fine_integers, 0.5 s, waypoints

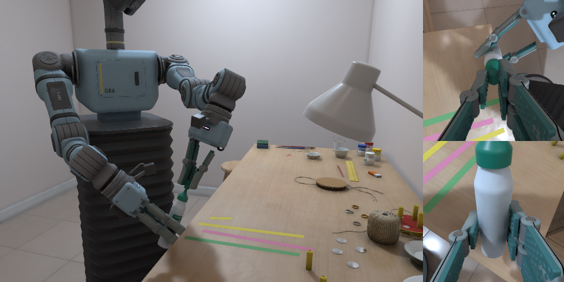R 567 -12 839, 26 68 -69, 96 -24 13, 29. L 564 38 945, 2 -44 -90, -82 -53 24, 12. Camera 1191 -236 1183, -87 45 -21, 46 89 0
56677,-1162,83860,-19824,-16453,-9735,2905,56358,3777,94498,24279,-12515,3139,1155

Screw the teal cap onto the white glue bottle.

56713,-1162,83921,-19822,-16451,-9739,2678,56359,3212,93384,24288,-12515,3157,908
